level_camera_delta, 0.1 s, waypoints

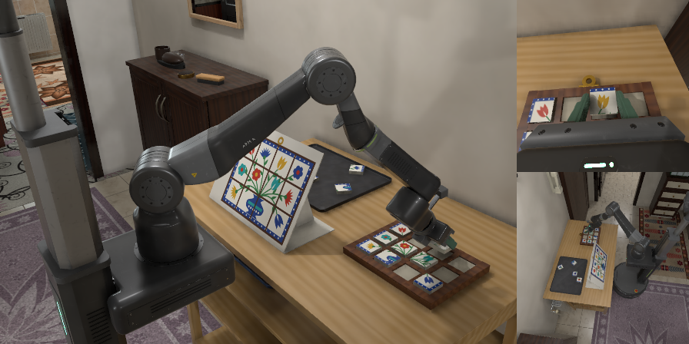R 441 792 1128, 58 71 41, 58 0 -82, 49. Base. Camera 854, -3 45 89, 100 6 0

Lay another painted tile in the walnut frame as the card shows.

R497507499500502499490 B500500500
